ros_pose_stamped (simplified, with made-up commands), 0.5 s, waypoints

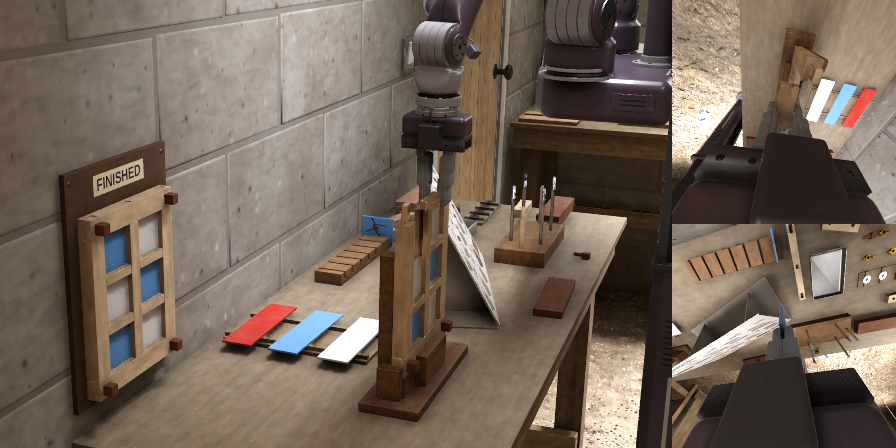R 401 -83 328, 1 0 -100, -4 -100 0, 4. L 189 616 321, -1 -1 -100, 100 0 -1, 21. Base. Camera -238 2093 710, 36 -89 -27, -93 -37 1
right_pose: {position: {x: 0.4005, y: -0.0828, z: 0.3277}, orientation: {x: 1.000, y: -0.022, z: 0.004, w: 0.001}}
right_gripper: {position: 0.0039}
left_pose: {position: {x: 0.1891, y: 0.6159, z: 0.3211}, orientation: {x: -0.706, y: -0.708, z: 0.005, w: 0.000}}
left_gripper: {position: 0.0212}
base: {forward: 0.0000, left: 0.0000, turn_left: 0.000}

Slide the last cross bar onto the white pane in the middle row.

right_pose: {position: {x: 0.3793, y: -0.0778, z: 0.3418}, orientation: {x: 1.000, y: -0.009, z: -0.004, w: 0.001}}
right_gripper: {position: 0.0000}
left_pose: {position: {x: 0.2024, y: 0.6163, z: 0.3180}, orientation: {x: -0.709, y: -0.706, z: 0.001, w: -0.001}}
left_gripper: {position: 0.0169}
base: {forward: 0.0000, left: -0.0001, turn_left: 0.000}
